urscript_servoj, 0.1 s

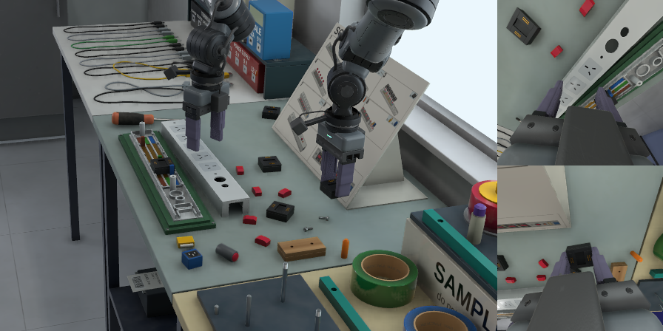R joints 67 20 -115 87 -55 -20 150, 385 -99 75, 0 0 -100, 11 -99 0, 43. L joints 39 38 -97 115 -67 -52 99, 192 143 85, -1 0 -100, -86 -51 0, 64. Torso joints 638. Base. Camera -281 -1317 786, 33 83 -44, 94 -34 5
servoj([1.1661, 0.3418, -2.0150, 1.5142, -0.9646, -0.3522, 2.6100]) # right
rq_move(138) # right
servoj([0.6791, 0.6668, -1.6909, 2.0041, -1.1711, -0.9024, 1.7296]) # left
rq_move(81) # left
set_torso([0.638])
set_base([0.000, 0.000, 0.0000])

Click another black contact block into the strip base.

servoj([1.1728, 0.2593, -2.0749, 1.6200, -0.9738, -0.4158, 2.4959]) # right
rq_move(165) # right
servoj([0.6845, 0.6492, -1.5812, 1.9090, -1.2080, -0.8278, 1.9932]) # left
set_torso([0.637])
set_base([0.000, 0.000, 0.0001])
